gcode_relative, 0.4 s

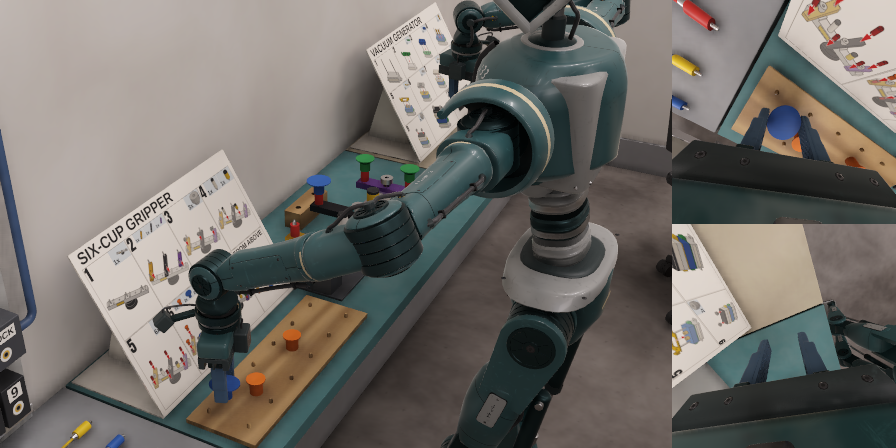R 325 -418 172, 0 -1 -100, -98 17 0, 39. L 349 544 54, 0 0 -100, 37 -93 0, 41. Base. Camera -351 1486 1027, 40 -76 -50, -88 -47 0

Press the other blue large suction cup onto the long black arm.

T2 G91 G1 X-8.1 Y-80.8 Z42.0 A0.0 B-0.1 C1.2 S39.8
